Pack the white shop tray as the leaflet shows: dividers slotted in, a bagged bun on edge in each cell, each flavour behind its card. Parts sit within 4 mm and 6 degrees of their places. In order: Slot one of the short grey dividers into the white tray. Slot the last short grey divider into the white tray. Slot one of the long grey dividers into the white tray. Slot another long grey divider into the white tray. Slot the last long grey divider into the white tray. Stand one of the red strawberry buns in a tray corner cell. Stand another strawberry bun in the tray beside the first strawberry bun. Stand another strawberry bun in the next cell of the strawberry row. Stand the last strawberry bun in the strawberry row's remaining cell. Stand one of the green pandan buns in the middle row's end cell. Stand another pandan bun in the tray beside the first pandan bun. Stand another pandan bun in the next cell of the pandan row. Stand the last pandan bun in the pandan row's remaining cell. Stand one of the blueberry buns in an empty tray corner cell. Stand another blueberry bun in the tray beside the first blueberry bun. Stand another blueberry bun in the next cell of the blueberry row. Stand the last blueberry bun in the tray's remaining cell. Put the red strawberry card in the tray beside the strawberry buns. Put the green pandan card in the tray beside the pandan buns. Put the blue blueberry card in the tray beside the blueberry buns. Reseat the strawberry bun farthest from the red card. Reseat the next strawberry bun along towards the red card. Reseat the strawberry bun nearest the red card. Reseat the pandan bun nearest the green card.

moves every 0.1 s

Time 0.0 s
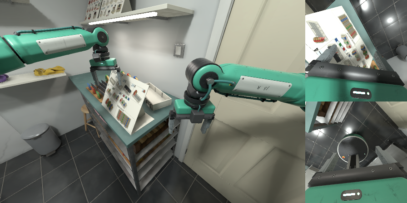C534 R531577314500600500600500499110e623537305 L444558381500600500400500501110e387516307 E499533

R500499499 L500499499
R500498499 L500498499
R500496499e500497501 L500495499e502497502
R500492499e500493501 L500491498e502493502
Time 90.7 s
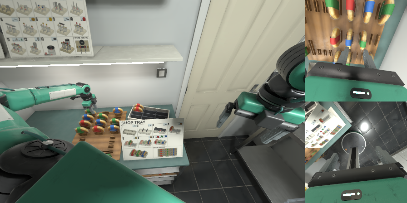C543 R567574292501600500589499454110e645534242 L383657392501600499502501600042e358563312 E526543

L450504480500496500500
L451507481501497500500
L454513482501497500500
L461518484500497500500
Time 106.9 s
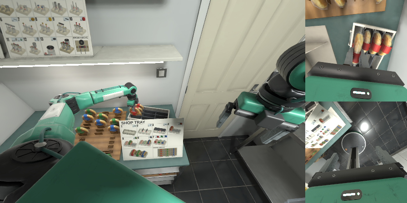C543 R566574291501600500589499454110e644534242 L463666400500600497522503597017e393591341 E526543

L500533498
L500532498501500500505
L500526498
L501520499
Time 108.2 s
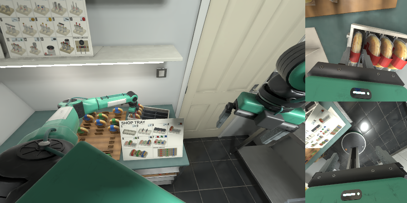C543 R566574291501600500589499454110e644534242 L463683400500600497522503597032e397599341 E526543

L500496498
L500488499
L500479500
L497477500
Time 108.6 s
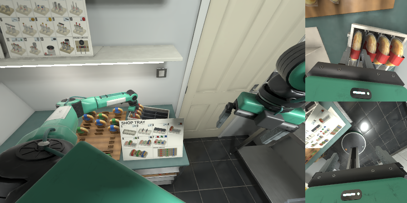C543 R566574291501600500589499454110e644534242 L463679400500600497522503597032e396597341 E526543

L492480499
L480483500500499500500
L467485501501498500500
L456487502501497500500
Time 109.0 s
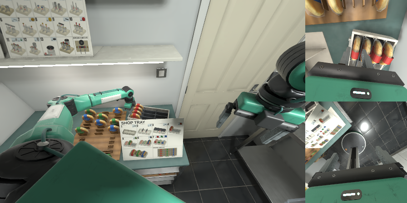C543 R566574291500600500589499454110e644534242 L454671401500600498521502598032e389592338 E526543

L451487503500496500500
L450486503500496500500
L450486503500496500503
L450487503501496500500
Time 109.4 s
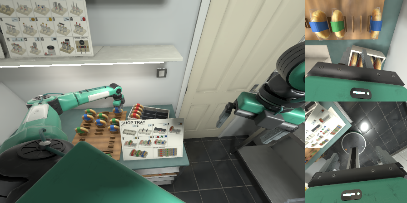C543 R567574291501600500589499454110e644534242 L433666403501600498515502599035e378585332 E526543

L449487503501497500503
L448486503500497500500
L449487502500496501503
L449487502501496501500
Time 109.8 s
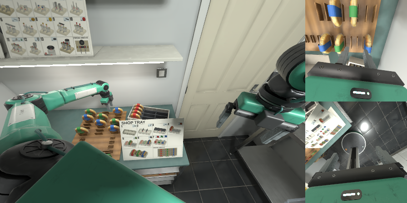C543 R567574291501600500589499454110e645534242 L410661406501600499510501600041e370578326 E526543

L450487503501496500503
L449487503501496500500
L449488503500497500500
L449490504500497501500
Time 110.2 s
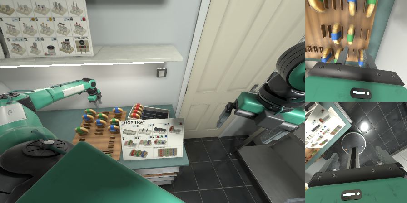C543 R567574291501600500589499454110e645534242 L388656408501600499504501600044e365573321 E526543

L449494505501496501500
L449502506501496501500e504502506
L452510508501496500500
L459517510501497500500
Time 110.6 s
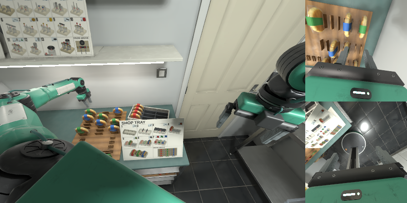C543 R567574292501600500589499454110e645534242 L365658412501600500498500600044e367574323 E526543

L467524509501498501500
L480524506
L491519502500499501500
L498510499
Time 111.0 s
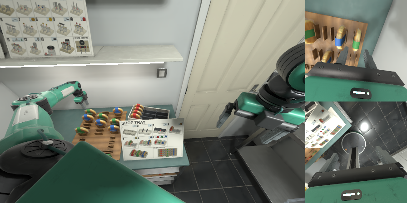C543 R567574291501600500589499454110e645534241 L355668415501600500496500600044e374582328 E526543

hold
hold
hold
L510499500
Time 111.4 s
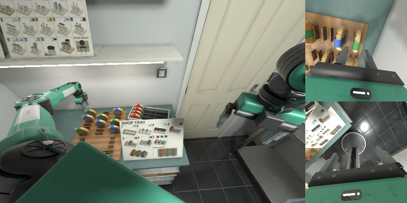C543 R567574291501600500589499454110e645534242 L355669416500600500496500600044e374583329 E526543

L520500501
L526500500
L527499500
L524499500
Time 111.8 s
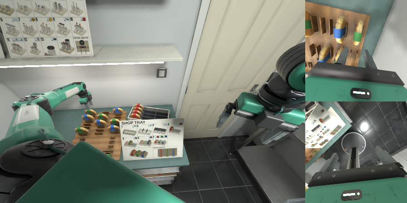C543 R567574291501600500589499454110e645534241 L365669416500600500496500600044e373582328 E526543

L519499500
L511499500
hold
hold
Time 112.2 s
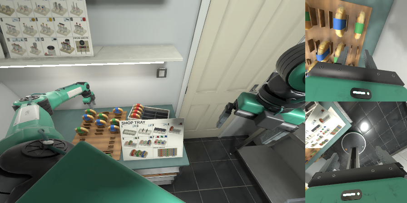C543 R567574291501600500589499454110e645534241 L370669417500600500496500600044e373582328 E526543

hold
hold
hold
L500498498
hold
L500498498
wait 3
B498504500
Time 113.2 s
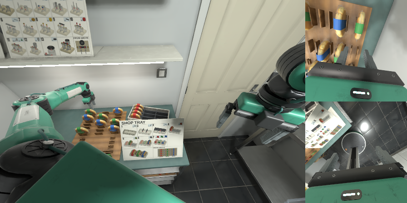C543 R567574291501600500589499454110e645534241 L370669416500600500496500600044e373582328 E526543

B492514500
B485526500
B482531500
B485526500
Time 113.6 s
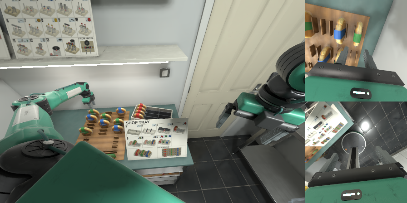C543 R566574291500600500589500454110e643534242 L369669416500600500496500600044e371582327 E526543

B492513500
L507497500500500500500
hold
hold
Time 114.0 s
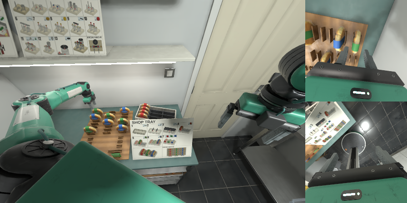C543 R568574291500600500589500454110e646535240 L371669417501600500496500600044e374582328 E526543

L497499497
hold
hold
hold
